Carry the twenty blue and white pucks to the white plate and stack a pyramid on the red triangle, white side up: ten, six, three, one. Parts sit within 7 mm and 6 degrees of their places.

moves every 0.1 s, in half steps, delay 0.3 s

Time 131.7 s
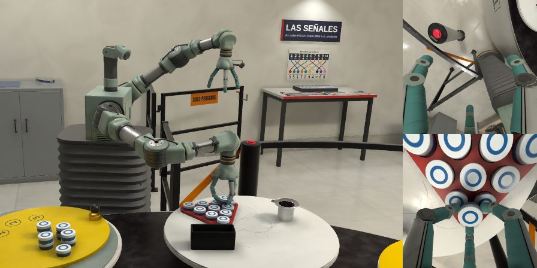C514 R532671660500600500463500593047t500469646i527516647m472516646e464620642 L533580791500600500501500400142t500582647i571459647m429459647e474547820

R497482500t500499500m499500500
R496466502t500499500
R489444498
R475432489
R448432469
R421446454t500498500i502501500m499501500
R400466438500502500500
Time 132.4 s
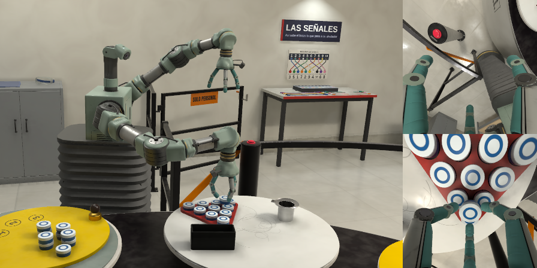C514 R531665660500600500463500593049t500467647i528516647m471516647e462615640 L533580791500600500501500400142t500582647i571459647m429459647e474547820

R391480433
R388492431
R390496432
R389498433
R389496433
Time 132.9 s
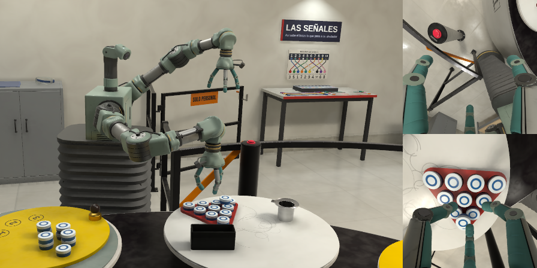C514 R511656647501600500464501593053t500466647i530517647m470517647e442611627 L533580791500600500501500400142t500582647i571459647m429459647e474547820

R387496432502502501500
R388496431
R388496431500502500500
R390498432499502502500
R390498432
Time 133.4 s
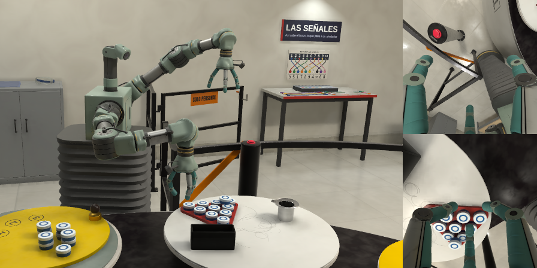C514 R486656631501600500465500594053t500465647i530517647m470517647e413605619 L533580791500600500501500400142t500582647i571459647m429459647e474547820

R390498432500502500500
R388496431
R388496431500502500500e408472521
R388496431e417478523
R390498432e427482524
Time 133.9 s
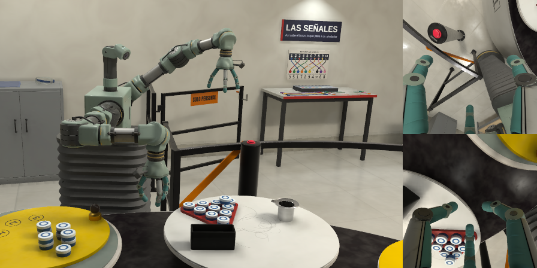C514 R461656614501600500466500594053t500465647i530517647m470517647e387595621 L533580791500600500501500400142t500582647i571459647m429459647e474548820

R390500432500502500500e434484525
R390502432e438488526
R390504432e448492524
R390508432e455494522
R390512432499502502500e463500518
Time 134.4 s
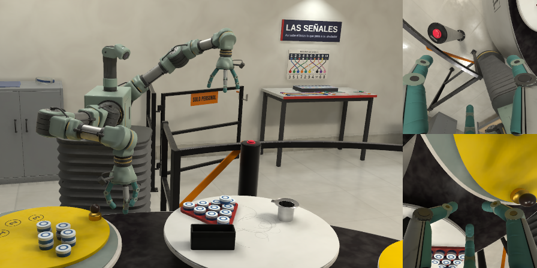C514 R435656598501600500467500594053t500465647i530517647m470517647e369590627 L533580791500600500501500400142t500582647i571459647m429459647e474548820

R393514434
R405514442
R420512452
R442508466
R463504479
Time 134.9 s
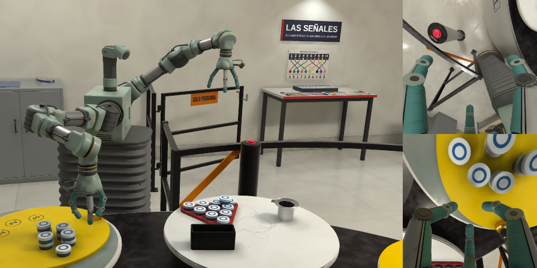C514 R410659581500600500468500595053t500465647i530517647m470517647e360590631 L533580791500600500501500400142t500582647i571459647m429459647e474548820

R482502490
hold
hold
hold
R499512502
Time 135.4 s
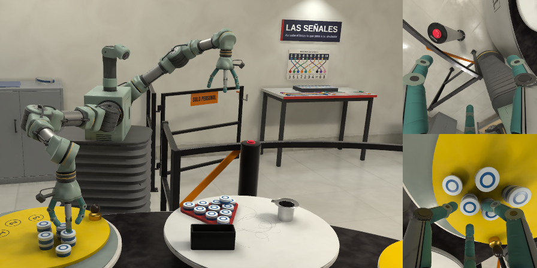C514 R400661575500600500468500595053t500465647i530517647m470517647e359590631 L533580791500600500501500400142t500582647i571459647m429459647e474548820

R499528502
R499536502
R497532503
R497520503
R497512503
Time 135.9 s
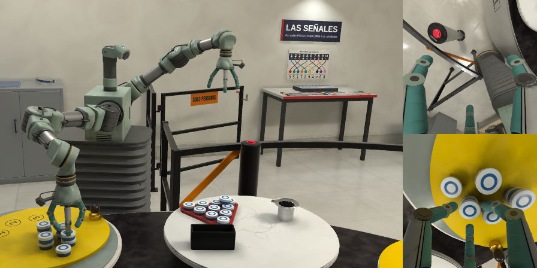C514 R400666575500600500468500595053t500465647i530517647m470517647e359593631 L533580791500600500501500400142t500582647i571459647m429459647e474548820

hold
hold
hold
Rt500508500i492496500m507496500
Rt500502499i497499499m502499499
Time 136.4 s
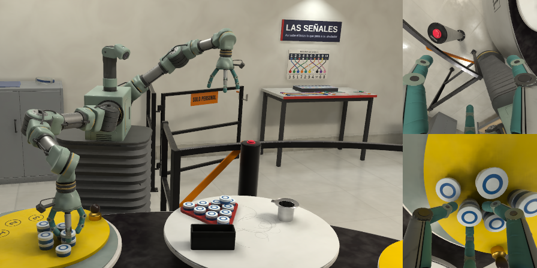C514 R400669575500600500468500595053t500465647i530517647m470517647e359594631 L533580791500600500501500400142t500582647i571459647m429459647e474548820

Rt500505499i493496498m507496498
Rt500505500i496497500m504498500
Rt500503501i500500501m500500501
Rt500501500i498499500m502499500
Rt500504497i492495496m508495496
Rt500509496i486492494m513492494
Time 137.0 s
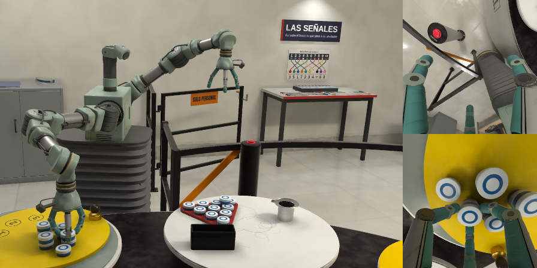C514 R400669575500600500468500595043t500471647i525515647m475515647e359594631 L533580791500600500501500400142t500582647i571459647m429459647e474548820

R499490502e500506500
R499478502m512494495
R502460504
R506442508
R524438518m512495496
R551444533500502500500
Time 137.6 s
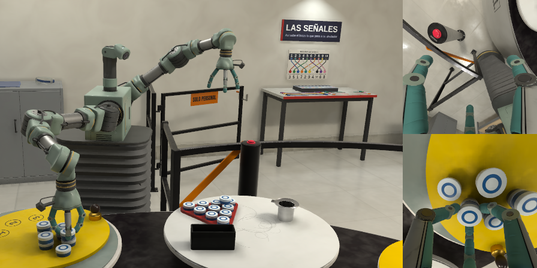C514 R400666575500600500468500595040t500471646i524514646m476513645e359594631 L533580791500600500501500400142t500582647i571459647m429459647e474548820

R579462546
R597476556500502500500e527498487
R604488560500502500500
R605492561498504499500
R607496563
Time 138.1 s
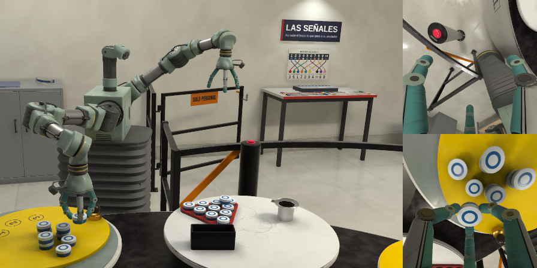C514 R413656582500600500469500595040t500471646i524514646m476513646e362588630 L533580791500600500501500400142t500582647i571459647m429459647e474548820

R607496563501504498500
R607496563e567524471
R607496563501504498500
R607498563
R605498561500504500500
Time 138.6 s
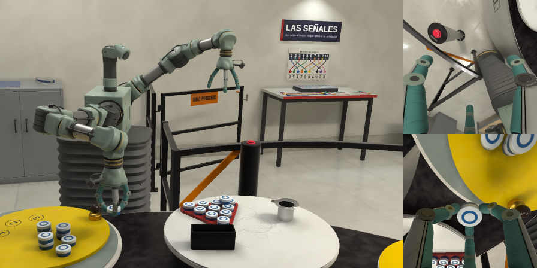C514 R438655596500600500472500596040t500471646i524514646m476513646e374590625 L533580791500600500501500400142t500582647i571459647m429459647e474548820

R606496564
R607496563501504498500
R607496563501504498500
R607498563
R607498563498504499500
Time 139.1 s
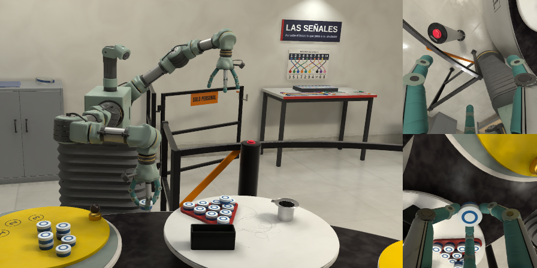C514 R464655610500600500474500597040t500471646i524514646m476513646e394596619 L533580791500600500501500400142t500582647i571459647m429459647e474548820

R607498563498504499500
R607498563
R606502564500504500500e624540525
R604506563
R605508561
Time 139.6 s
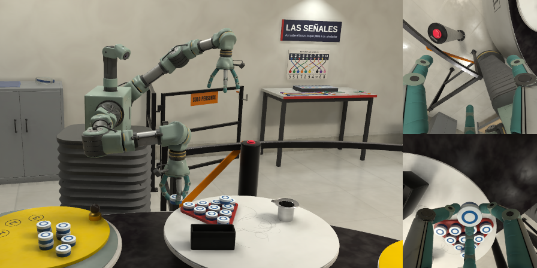C514 R489656624500600500477500597040t500471646i524514646m476513646e419607620 L533580791500600500501500400142t500582647i571459647m429459647e474548820

R605510561498502499500
R603514562
R594516557498504499500
R580516548e583502550
R561512536
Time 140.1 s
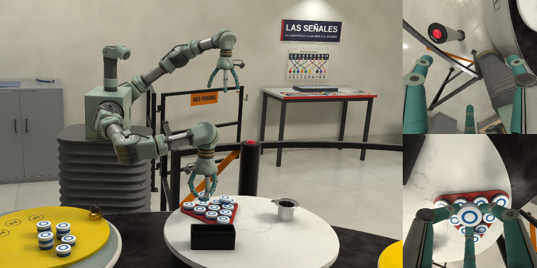C514 R514659638500600500479500598040t500471646i524514646m476513646e446613629 L533580791500600500501500400142t500582647i571459647m429459647e474547820

R539506525
R521502515
hold
hold
hold
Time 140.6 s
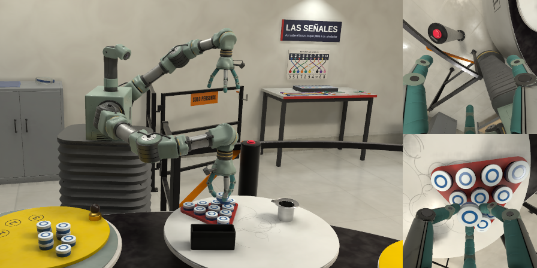C514 R528662646500600500481500598040t500471646i524514646m476513646e459614637 L533580791500600500501500400142t500582647i571459647m429459647e474547820

R497516503
R497534503
R497542503
R497536503
R497524503
R497514503t500507498i490495496m509496497
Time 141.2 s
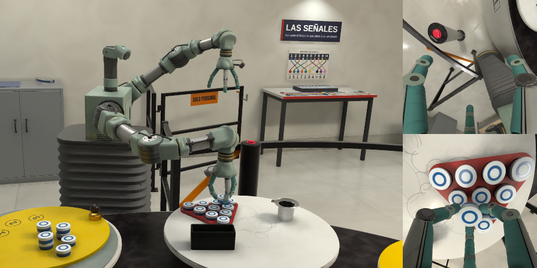C514 R529666646500600499481501598040t500471646i524514646m476513646e459617638 L533580791500600500501500400142t500582647i571459647m429459647e474547820

Rt500502499i497498499m503499499
Rt500499500i501500500m499500500
Rt500498500i502501500m498501500
Rt500498500
hold
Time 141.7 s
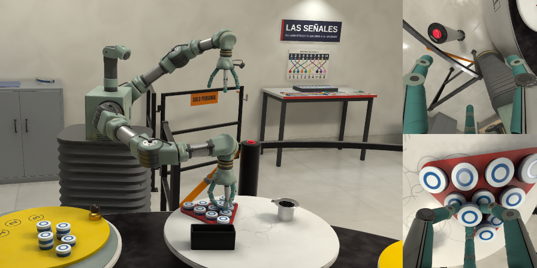C514 R529671646500600499481501598042t500470646i525514646m475514646e458619638 L533580791500600500501500400142t500582647i571459647m429459647e474547820

hold
R497484503t500501500
R496468502t500501500
R489446498500502500500t500500501i501501500m499501500
R477432493t500499500
R450432481502504501500i502501500
R422444468502506501500t500497500i503502501m498502501
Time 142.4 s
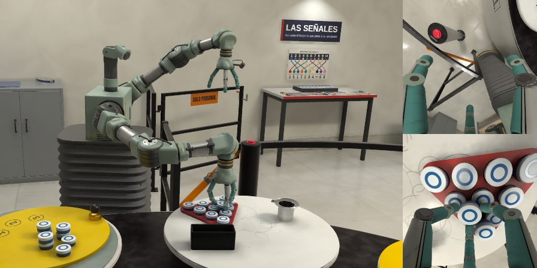C514 R529668646500600500481501598045t500469646i526515646m473514646e458616637 L533580791500600500501500400142t500582647i571459647m429459647e474547820

R399464458500508500500m498502501
R389480455500508500500
R384490454500508500500i501500500
R383496452502508501500
R384496454502510501500
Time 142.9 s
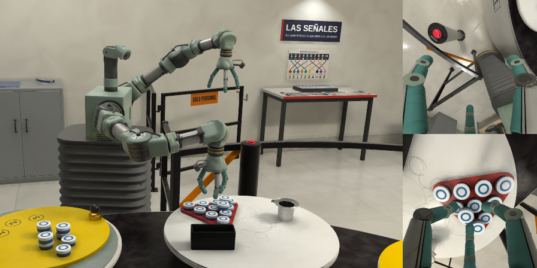C514 R514656640500600500485501599051t500466646i529517647m471517647e442611627 L533580791500600500501500400142t500582647i571459647m429459647e474547820

R386498452502510501500m499500500
R386496452500510500500
R384496451500510500500
R383496452500510500500
R383498452500510500500
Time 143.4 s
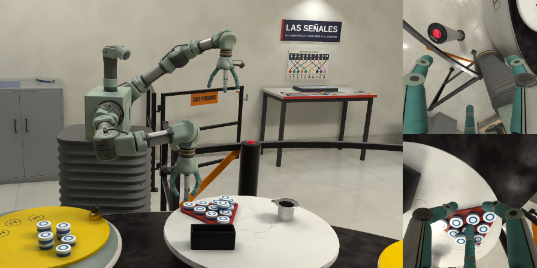C514 R487656628500600500492500600052t500466646i530517647m471517647e414605619 L533580791500600500501500400142t500582647i571459647m429459647e474548820

R383498452500510500500
R383496452502512501500
R384496451502512501500e401472523
R384496451500512500500e406480527
R386498452500510500500e410482531
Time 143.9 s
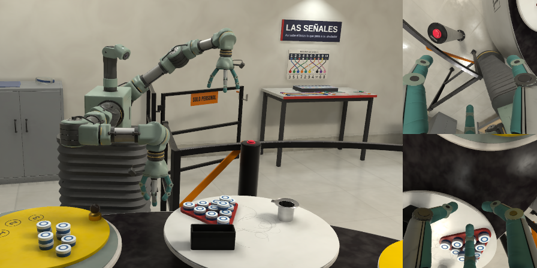C514 R460656617501600500501500600053t500466646i530517647m470517647e387594621 L533580791500600500501500400142t500582647i571459647m429459647e474548820

R384500454499510502500e419482533
R383502452499510502500e425486536
R384502451499510502500e429488537
R384504451500510500500e435494536
R386508452500508500500
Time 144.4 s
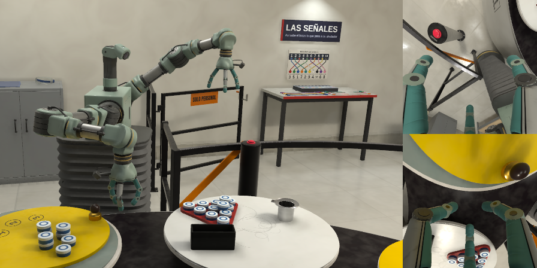C514 R434656605500600500510500600053t500466646i530517647m470517647e365590628 L533580791500600500501500400142t500582647i571459647m429459647e474548820

R387512453500508500500
R392514454500508500500
R403512459
R420512468499504502500
R443508477e482512511
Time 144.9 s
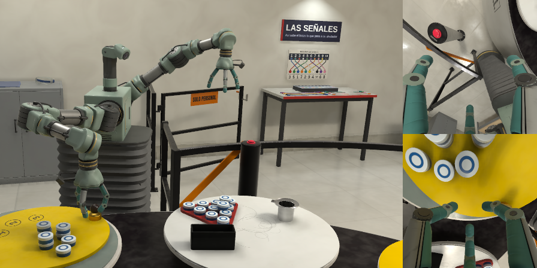C514 R408659593500600501517499599053t500466646i530517647m470517647e351588637 L533580791500600500501500400142t500582647i571459647m429459647e474548820

R462506486499502502500e489512507
Re496508502
hold
R497496503
hold
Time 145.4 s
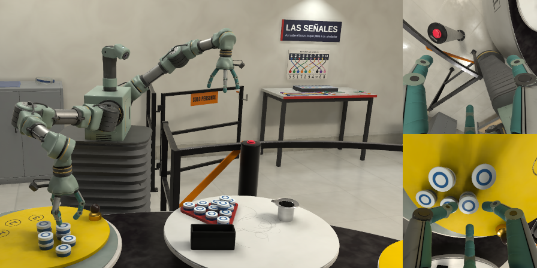C514 R393662587500600500519500598053t500466646i530517647m470517647e347590639 L533580791500600500501500400142t500582647i571459647m429459647e474548820

hold
R500514500
R501530498498500499500
R501538498
R499532502
R497520503
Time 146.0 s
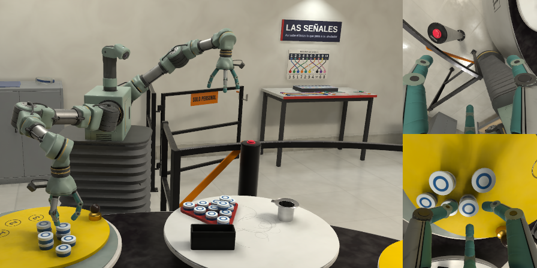C514 R392663587500600500519500598053t500466646i530517647m470517647e348591639 L533580791500600500501500400142t500582647i571459647m429459647e474548820

R497510503
R499502502
R499500502
hold
Rt500504500i496498500m504498500
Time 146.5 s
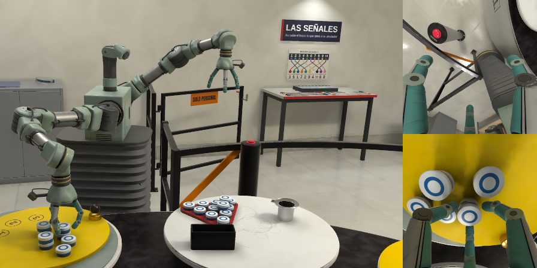C514 R393669586500600500519500598053t500466646i530517647m470517647e347594639 L533580791500600500501500400142t500582647i571459647m429459647e474548820

Rt500511500i490495500m510495500
Rt500503500i495497499m505497499
Rt500502500i498499500m502499500
Rt500503499i495497498m505497498
Rt500509497i490495496m510494496
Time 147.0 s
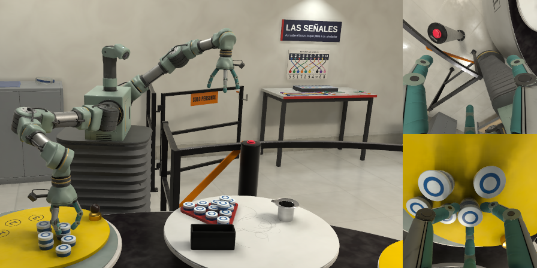C514 R393670586500600500520500598042t500471647i526515647m475515647e348594639 L533580791500600500501500400142t500582647i571459647m429459647e474548820

Rt500512496i485491494m515491494
Ri485492494m515492494
R497494503
R497482503
R499468502
R505450504
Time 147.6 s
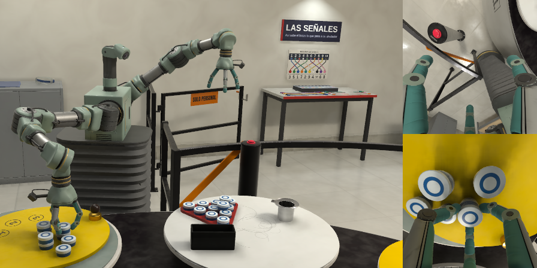C514 R393670586500600500520500598040t500472646i525514646m475514646e347594639 L533580791500600500501500400142t500582647i571459647m429459647e474548820

R515438507
R545440518
R576452528e534482479
R602470538e546498468
R614484542e553506463
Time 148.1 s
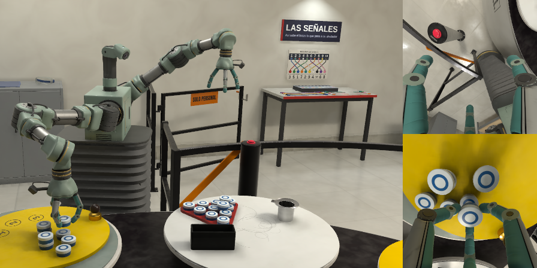C514 R395661587500600500520500598040t500472646i525514646m475514646e349588639 L533580791500600500501500400142t500582647i571459647m429459647e474548820

R618492543e565508458
R618496543e572512456
R618496543e580516456
R620496545e585520457
R620496545
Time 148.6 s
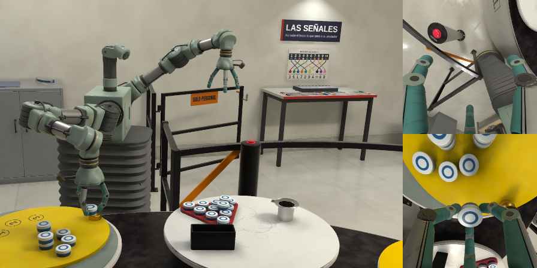C514 R419656595500600500520500598040t500472646i525514646m475514646e361588631 L533580791500600500501500400142t500582647i571459647m429459647e474548820

R620496545
R618496543
R620496542
R618496543
R618498543
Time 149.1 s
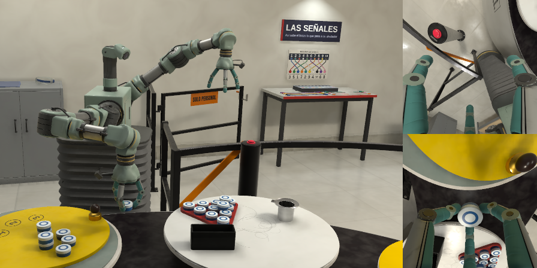C514 R448655605500600500520500598040t500472646i525514646m475514646e381592622 L533580791500600500501500400142t500582647i571459647m429459647e474548820

R618498543
R618498543
R620500545
R620502545
R620506545e630542527
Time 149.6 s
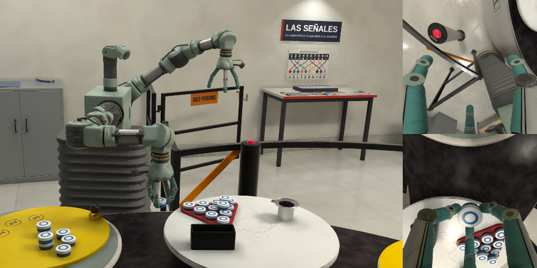C514 R476656614500600500520500598040t500472646i525514646m475514646e408602619 L533580791500600500501500400142t500582647i571459647m429459647e474547820

R618508543
R615512544
R612514541
R599516538
R582514531
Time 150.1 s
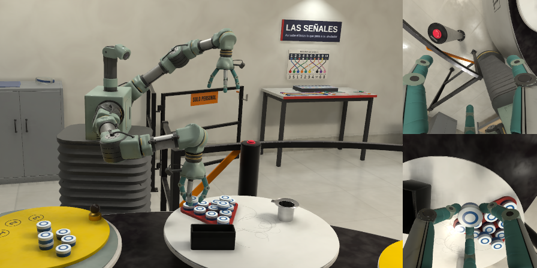C514 R504658624500600500520500598040t500472646i525514646m475514646e437611625 L533580791500600500501500400142t500582647i571459647m429459647e474547820

R557512523
R534506516e539498525
R515502507e522494514
hold
hold
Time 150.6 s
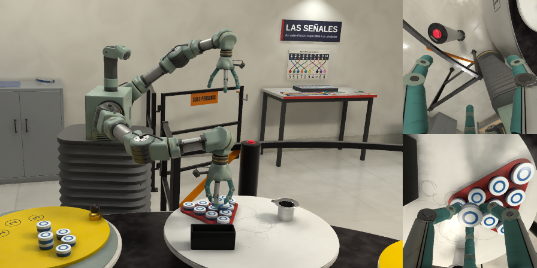C514 R524662631500600500519500598040t500472646i525514646m475514646e455613634 L533580791500600500501500400142t500582647i571459647m429459647e474547820

hold
R497496503t500511496i487491495
R497498503
R496514505
R496532505
R495540503
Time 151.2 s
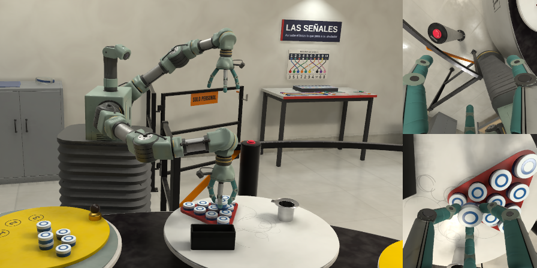C514 R526662632500600500519500598040t500472646i525514646m476514646e455613635 L533580791500600500501500400142t500582647i571459647m429459647e474547820

R497536503
R497524503i485493495
R497514503t500508497i489494496m510494496
Rt500503499i496498499m504498499
Rt500499500i501500500m499500500
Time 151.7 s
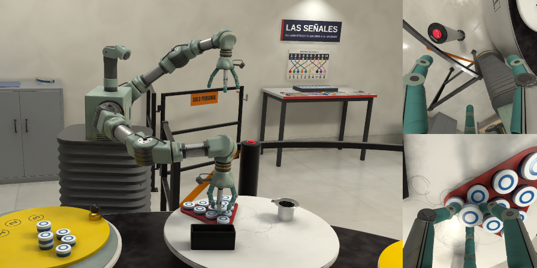C514 R526670632500600500520500598040t500472646i525513646m476514646e455617635 L533580791500600500501500400142t500582647i571459647m429459647e474547820

Rt500498500i502501500m498501500
Rt500497500i503501500m498502500
Rt500497500m498501500
Rt500498500
Ri501501500m499501500
R497494503t500499500m499501500
